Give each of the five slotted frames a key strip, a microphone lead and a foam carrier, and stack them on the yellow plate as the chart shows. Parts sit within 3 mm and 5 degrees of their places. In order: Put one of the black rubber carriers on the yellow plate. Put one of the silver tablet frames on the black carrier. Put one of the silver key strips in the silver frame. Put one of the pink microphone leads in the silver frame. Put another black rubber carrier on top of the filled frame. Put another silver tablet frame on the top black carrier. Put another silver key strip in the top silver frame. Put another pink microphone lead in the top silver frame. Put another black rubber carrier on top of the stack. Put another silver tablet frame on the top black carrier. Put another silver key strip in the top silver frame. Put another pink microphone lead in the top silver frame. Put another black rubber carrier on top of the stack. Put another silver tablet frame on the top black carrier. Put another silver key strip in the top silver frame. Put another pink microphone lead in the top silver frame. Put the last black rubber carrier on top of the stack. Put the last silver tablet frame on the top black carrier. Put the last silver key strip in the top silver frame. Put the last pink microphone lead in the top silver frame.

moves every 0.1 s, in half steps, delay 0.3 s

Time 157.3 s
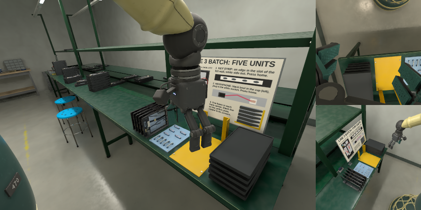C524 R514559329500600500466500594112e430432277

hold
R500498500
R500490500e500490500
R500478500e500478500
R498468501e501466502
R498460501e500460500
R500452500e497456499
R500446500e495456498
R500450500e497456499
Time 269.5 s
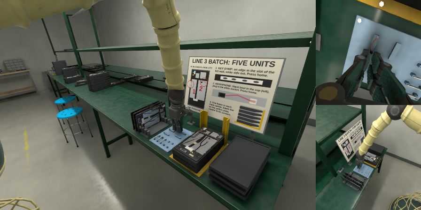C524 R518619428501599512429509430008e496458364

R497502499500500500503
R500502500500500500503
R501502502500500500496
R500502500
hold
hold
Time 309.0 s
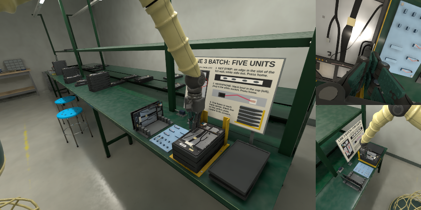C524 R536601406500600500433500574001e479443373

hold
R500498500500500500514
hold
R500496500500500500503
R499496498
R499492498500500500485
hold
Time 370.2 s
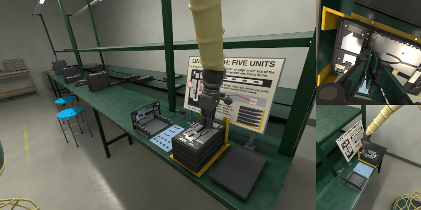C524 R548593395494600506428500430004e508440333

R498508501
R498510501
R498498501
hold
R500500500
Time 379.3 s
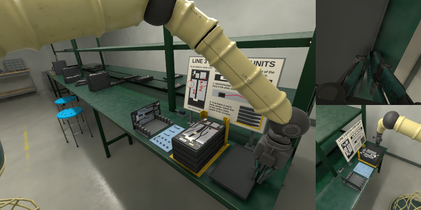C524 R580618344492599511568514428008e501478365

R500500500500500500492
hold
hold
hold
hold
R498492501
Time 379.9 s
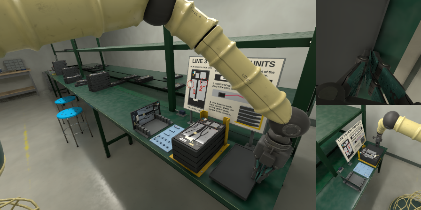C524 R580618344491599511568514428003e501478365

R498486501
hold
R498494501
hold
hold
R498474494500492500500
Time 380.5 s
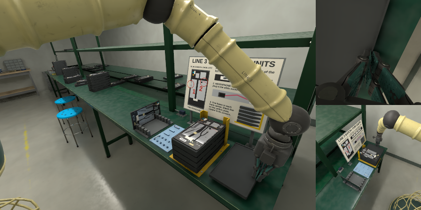C524 R580616344492599511568514428003e501477365

R497444491500484500500
R493416486500474500500e485440499
R491400480499466503500e482434498
R493394479499460503500e479428495
R491400482499458503500e477432495
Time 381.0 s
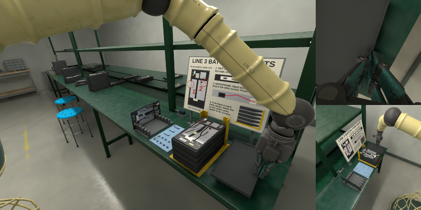C524 R579609343491599511573514433003e500472365

R487430500499454503500
R486462520498448501500
R483486536500444500500
R483494542500444500500
R483498542500446500500e479496520
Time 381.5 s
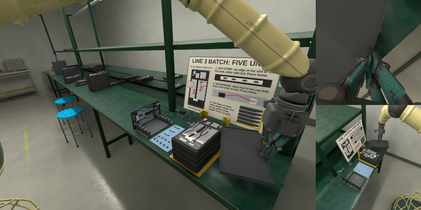C524 R576586340487599505593514467003e494454364

R481498543500446500500
R477500544501444502500
R474500547501444502500
R467498550500446500500
R457496551500446500500
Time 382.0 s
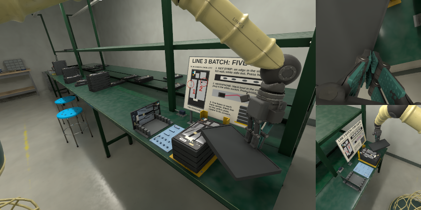C524 R572585351486599498597514518003e489451368

R449496554500446500500e458480525
R449498554500446500500e456482526
R452500555500444500500e457482524
R452498555501444502500e460478518
R448498550501446502500e461478516
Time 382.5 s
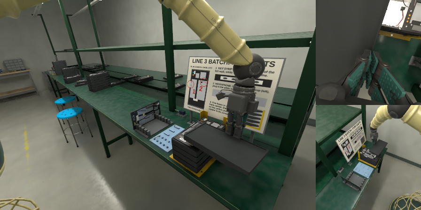C524 R563585363489599491579514560003e481447373

R445498547501446502500e460476514
R444498545500444500500
R443498541500444500500
R444498541500446500500
R444498541501446502500
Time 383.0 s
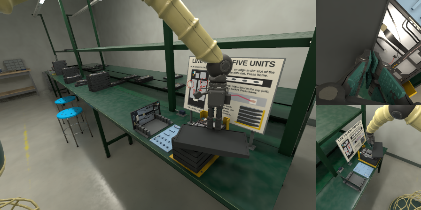C524 R548585378495599487534514593003e469441379

R446500538501446502500
R449498537501444502500
R454498531500446500500
R459498529500446500500
R464500525501452502500
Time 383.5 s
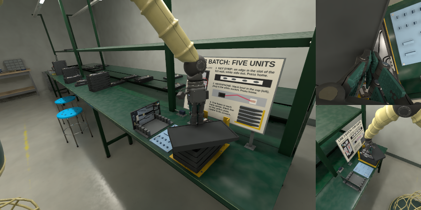C524 R533585389502599486483514598003e460434380

R472500523501460502500
R483510519502472499500e495500504
R493520515500484500500e500514511
R500516511500494500500
R501506504500498500500
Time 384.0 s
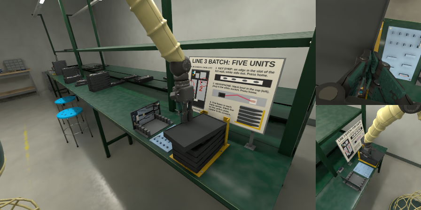C524 R524585396507599488443514581003e457429379

hold
hold
hold
hold
R503500503
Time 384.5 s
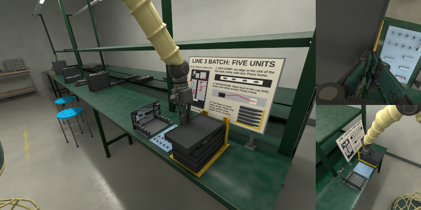C524 R524588398508599489439514578003e457431380

R506498506
R508498510
R510500511
R508500510499500498500
R505500509
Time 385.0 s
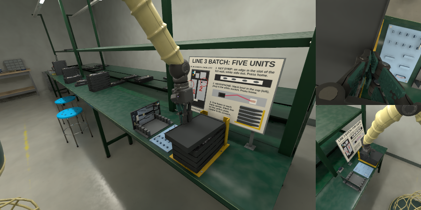C524 R525588399508599489439514578003e457431380

R508498510500496500500
R513498508500494500500
R518500502500490500500
R515502501502490499500
R509502501502494499500
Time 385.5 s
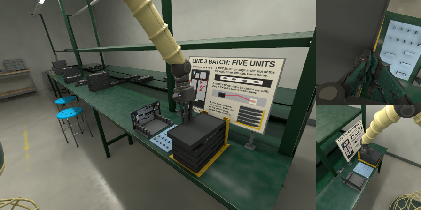C524 R527588401509599489438514577003e457433381

hold
hold
hold
R500500500500500500514
R500500500500500500503
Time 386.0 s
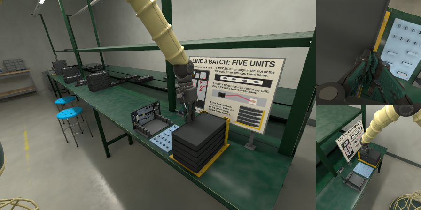C524 R530588402509599490434514574003e460433380

R500494500
R500486500
R500484500
hold
hold
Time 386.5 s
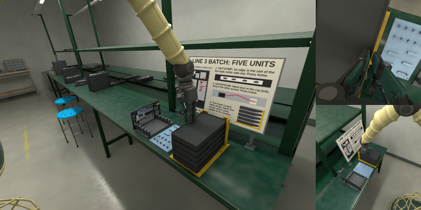C524 R530588402509599490434514574008e460433380

hold
hold
R484488514501500502504
R466480531504500505500
R454480544515500512500
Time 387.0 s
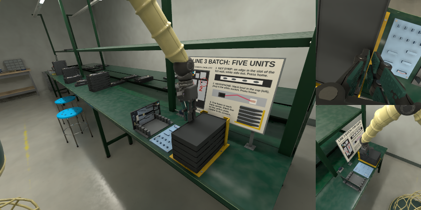C524 R530586402509599490434514574008e460432379

R445486549524500521500
R438490554534500530500
R428492559539500537500
R423488563541500539500e616502396
R425488565543500538500e601518414
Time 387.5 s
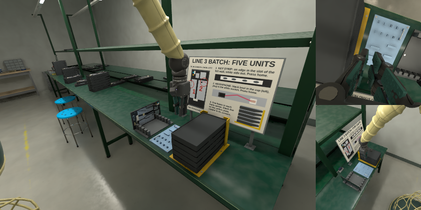C524 R519582412498600502433497574012e463426373

R427492564543500538500e595536426
R428498559543500538500e600558429
R433510556544500540500e605582431
R436520552544500540500e615614428
R441532550544500540500e616646427
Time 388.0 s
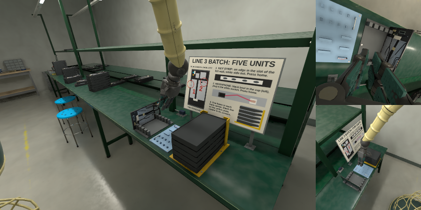C524 R500581428467587537442450564012e489428351

R445538547544502542500e594656448
R450540543544502540500e567654472
R451538543542502536500e545646488
R456532537537502532500
R462528530531502527500
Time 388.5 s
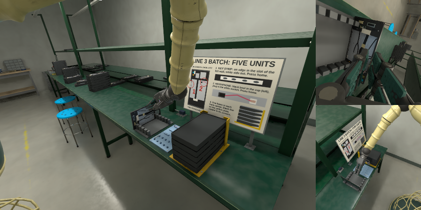C524 R485587441443555561463416541012e514457336

R471522525524502521500
R478518521518502515500
R484508514512502509500
R492502507
hold
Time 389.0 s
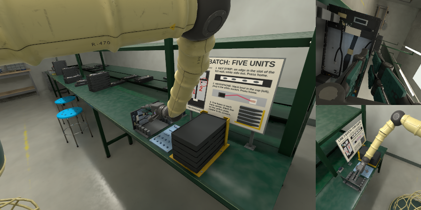C524 R473596451434516573489401512012e521489336

hold
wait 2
R497500499
hold
R498500501
hold
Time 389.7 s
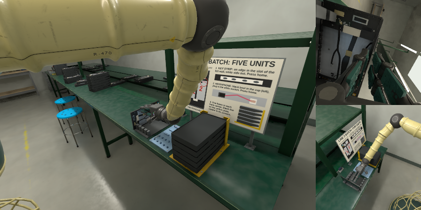C524 R472597452434512574492401509012e521495337

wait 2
R497500503
R494500506500498500500
R492498507
R492498507
R492498507
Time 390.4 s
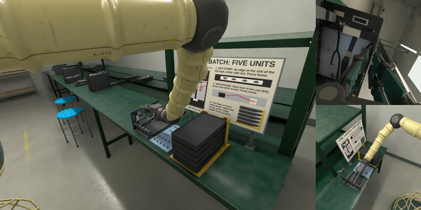C524 R471597453434512574492401509012e521495337

R493500509
R493500509
R493500509
R492500507
R492500507
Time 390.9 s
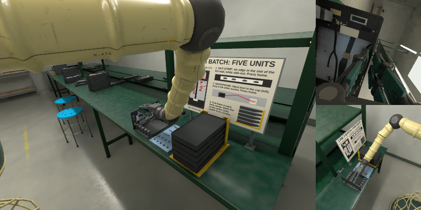C524 R469597455433512574492401509012e520495339

R500500500
hold
hold
hold
R498498501
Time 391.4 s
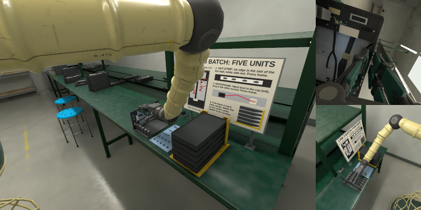C524 R469597456433512574492401509012e520496339

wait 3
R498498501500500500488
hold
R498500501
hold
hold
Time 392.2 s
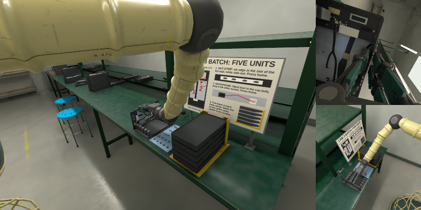C524 R469597456433512574492401509009e520496339

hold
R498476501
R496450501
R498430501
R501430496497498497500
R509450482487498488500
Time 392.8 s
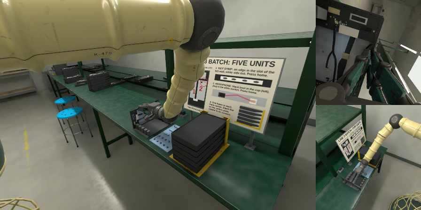C524 R469594456434512574492401509006e520495339

R517476469477500476500e488398491
R524490460469500471500
R525494457466500470500
R527498457465500468500
R526500455465500466500
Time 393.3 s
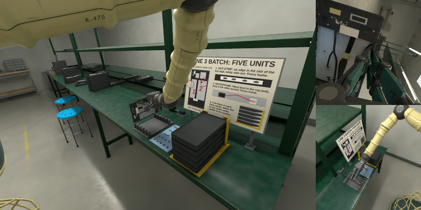C524 R471581451436528571481404521006e520476334

R528498454465500466500
R528498454465500466500e400382565
R528498454463498466500e380390580
R527498457463498466500e367402587
R529498456463500466500
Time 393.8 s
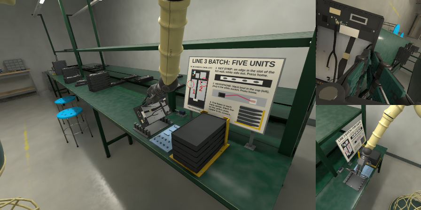C524 R479581439450565557456424549006e508445339

R530498453465500466500e359436588
R530498451464500464500e369456578
R530498453462500465500e371470573
R532498453463500466500e371486573
R535498449465500468500e380498568
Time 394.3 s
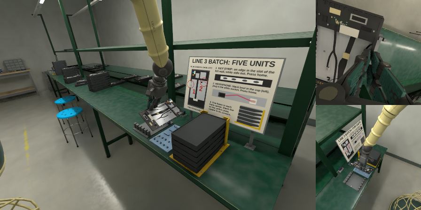C524 R487580426474591531439459568006e475422359

R545500435471500472500e421504547
R557504422478500480500
R567510419487500488500
R568512421
R564512424
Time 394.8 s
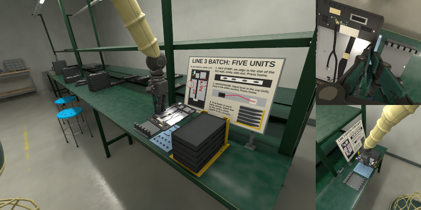C524 R497579411500600503433498574006e448418374

R562510429
R563510457
R560512489
R548510517
R531506529
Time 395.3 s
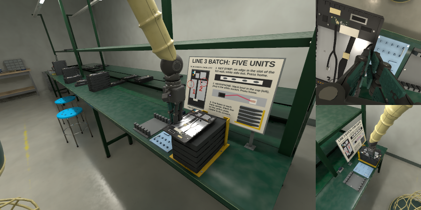C524 R515582391503600500433503574006e460418369

R514502521
hold
hold
hold
hold
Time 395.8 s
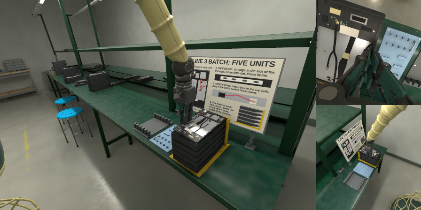C524 R524584395504600499433503574006e466424369

R498502501497500497500
R500506500494500494500
R500506500
R498506501
R499504496
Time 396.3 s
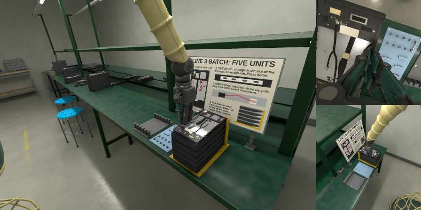C524 R524585395505600498433505574006e465424370

R499502492500500500500
R501500496501500504500
R500504500504500505500e521502486
R500506500505500507500e526502482
R500506500505500507500e528502482
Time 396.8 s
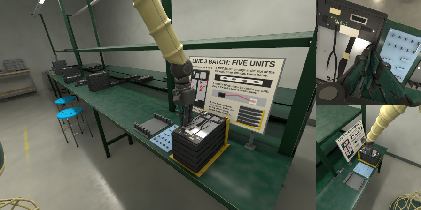C524 R524586394506600496433507574006e463426373

R500504500e519502487
R500504500e509504495
R498504501e504504501
R500498500
hold
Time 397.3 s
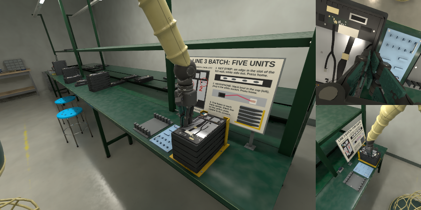C524 R524588394501600499433501574006e469426369

hold
hold
hold
hold
hold
R498498501500500500514
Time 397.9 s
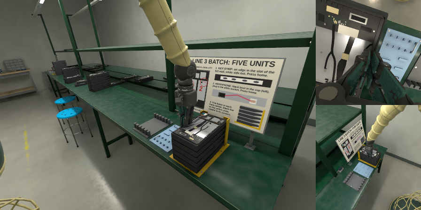C524 R525588394501600499433501574006e469426369

R498498501500500500504
hold
R499492498
R499486498
R500488500
hold
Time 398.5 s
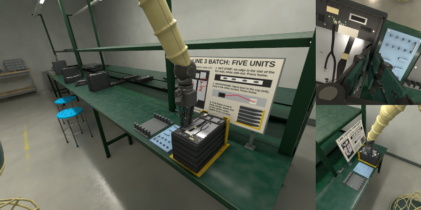C524 R524588394501600499433501574010e469426369

hold
hold
R481498513
R461496528
R441496544
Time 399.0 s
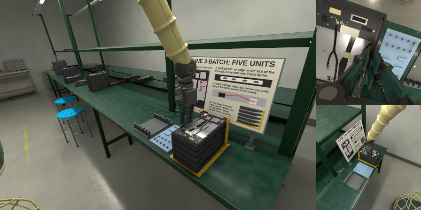C524 R525586394501600499433501574010e468425368

R432500554
R427510558501500502500
R429524557
R435544550
R442558546
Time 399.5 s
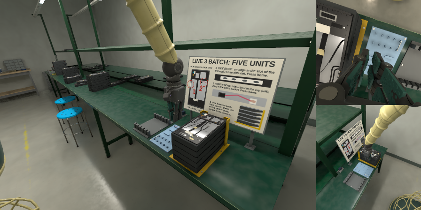C524 R512586404501600499433501574010e460424374

R449570541e480556545
R457576534e487560543
R465580527
R474578518
R486564509
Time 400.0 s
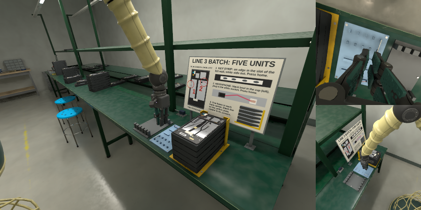C524 R497598416500600499433500574010e451434385

R495544504
R500522500502502499500
hold
R500498500
hold
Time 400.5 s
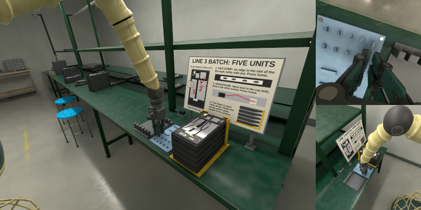C524 R491617421500600499433500574010e453449392

hold
hold
R498504501
R498510501
R498512501
R500508500
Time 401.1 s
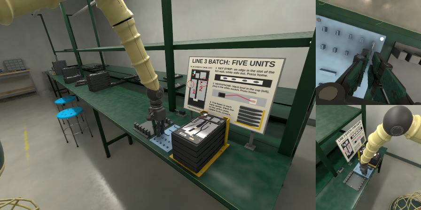C524 R491617421500600500434500575010e453449392

hold
hold
hold
R498500501500498500490
hold
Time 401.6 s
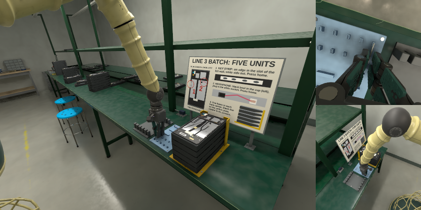C524 R491619421500600500434500575010e454451393

R499500498500500500500
hold
R500500500
hold
hold
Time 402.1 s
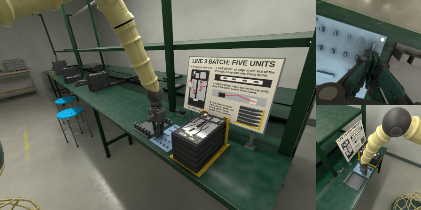C524 R491619421500600500433500574001e454451393

R506478498
R517456494
R540438486
R559432481
R569430480
R569430478
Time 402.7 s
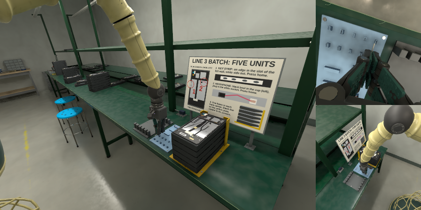C524 R493615420500600500433500574001e454447391

R569426478
R569426478e510462469
R572432477
R575440478
R582464473
